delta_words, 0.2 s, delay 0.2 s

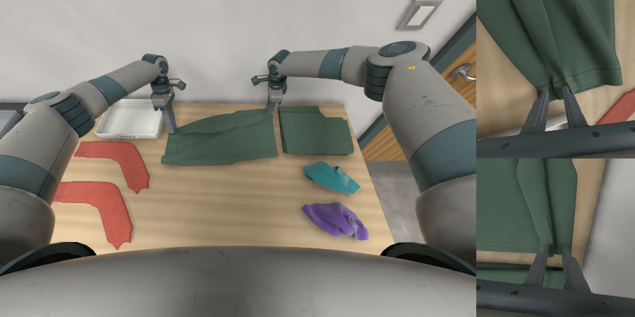R 146 668 647, 0 99 15, 0 -15 99, 27. L -288 672 537, 0 95 -31, 0 -31 -95, 28. Base. Head 0 60. Camera 1510, 0 87 50, 100 0 0

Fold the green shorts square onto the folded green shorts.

R left 2 up 34 away 7 tipaway 8 open 3 L up 34 away 14 tipaway 7 B500500500
